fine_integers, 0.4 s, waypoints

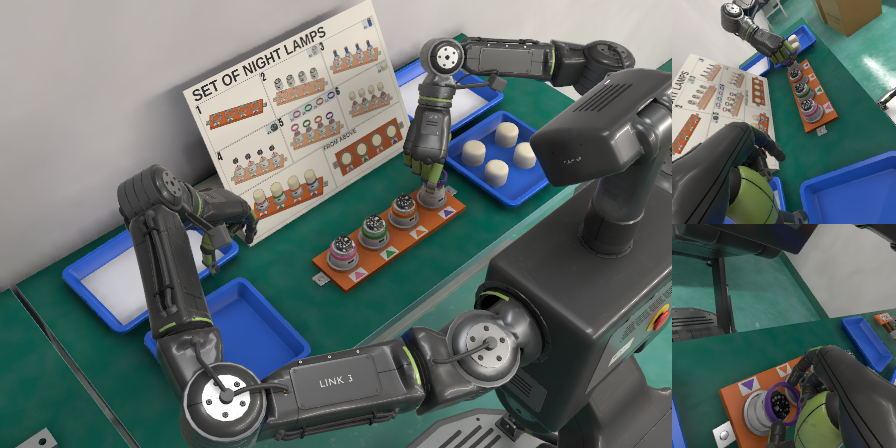R 404 -110 65, -2 -1 -100, -58 81 0, 25, tips 17 19 106, 17 75 107, 6 45 65, -10 41 58, -22 41 53. L 431 313 170, -2 -1 -100, -17 98 0, 40, tips 15 -9 124, 15 -84 125, 7 -43 74, -10 -40 66, -22 -39 59. Base. Camera -256 712 1106, 50 -44 -75, -66 -75 0
40404,-11036,6544,9533,-29691,112,2541,1662,1913,10636,1667,7453,10691,629,4455,6523,-977,4127,5771,-2161,4089,5257,43105,31289,17046,2743,-31139,61,3965,1498,-898,12440,1516,-8391,12511,661,-4336,7447,-988,-3993,6575,-2164,-3883,5949,0,0,0

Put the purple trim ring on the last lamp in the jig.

40410,-11066,4890,9540,-29703,124,1043,1687,2270,10643,1721,7067,10591,631,4456,6514,-982,4136,5742,-2100,4091,5283,43088,31274,17060,2742,-31141,50,3938,1495,-854,12439,1526,-8409,12496,663,-4338,7458,-989,-3993,6580,-2138,-3888,5932,3,-2,-1
